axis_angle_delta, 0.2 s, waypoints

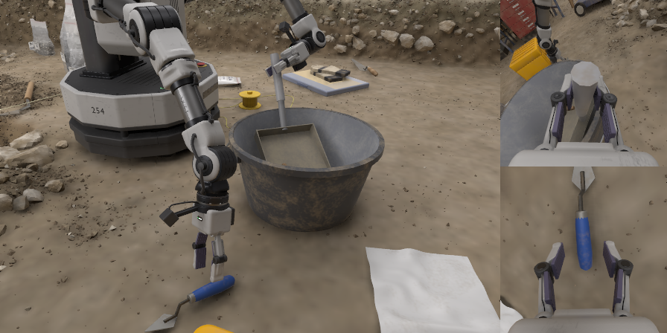R 551 -693 70, 2 -35 -94, -81 55 -22, 55. L 537 -110 332, -37 -90 -23, -78 44 -44, 26. Camera 803 -1205 623, -26 83 -49, 95 30 0

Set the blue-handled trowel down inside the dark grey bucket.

right position: -0.1 -1.1 -2.4; rotation: -0.61 -0.14 0.78 0.6
left position: 0.0 0.0 -0.1; rotation: 0.45 0.81 -0.39 0.5; gripper: 0.0
